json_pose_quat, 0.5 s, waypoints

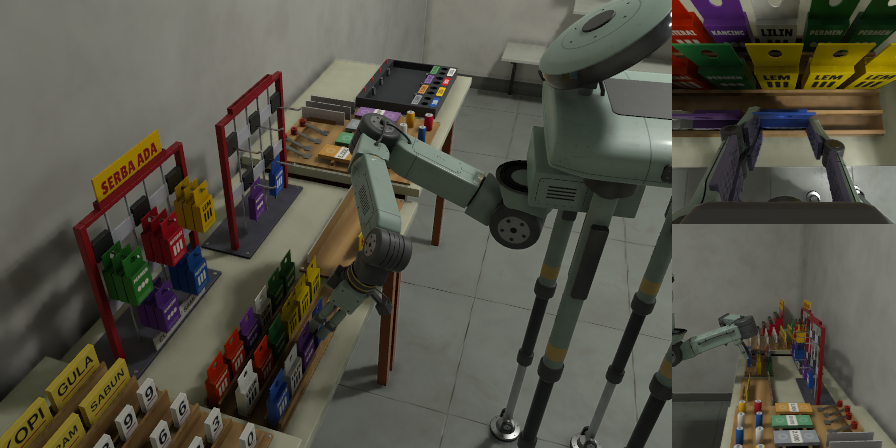R 596 295 837, 50 -7 -86, -13 -99 0, 51. Base. Camera 368 1159 1729, 18 -79 -59, -97 -23 0
{"arm": {"position": [0.596, 0.295, 0.837], "rotation": [0.018, 0.964, -0.063, 0.259], "gripper": 0.051}, "base": [0.000, 0.000, 0.000]}

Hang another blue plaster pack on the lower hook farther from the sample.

{"arm": {"position": [0.601, 0.280, 0.945], "rotation": [0.017, 0.964, -0.062, 0.260], "gripper": 0.049}}
